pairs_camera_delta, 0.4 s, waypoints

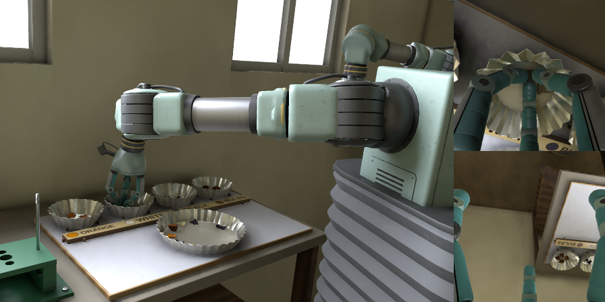R 326 -53 1206, -9 97 24, -94 -1 -33, 142, tips 0 -82 147, 71 41 147, -71 41 147. L -275 131 1168, -23 92 32, -11 -35 93, 7, tips 0 13 146, 9 -5 145, -10 -6 145. Base. Camera 468, 9 -97 -24

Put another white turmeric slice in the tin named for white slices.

R: position x=+0 y=+0 z=+0 rotation rx=-0.1 ry=+0.0 rz=+0.0 | L: position x=+0 y=+3 z=+1 rotation rx=+0.3 ry=+0.0 rz=+0.1 grip=-4 thumb thumb_x=+0 thumb_y=-1 thumb_z=-1 index index_x=-2 index_y=+1 index_z=-1 middle middle_x=+2 middle_y=+1 middle_z=-1 | base forward=+0 left=+0 turn_left=+0.0
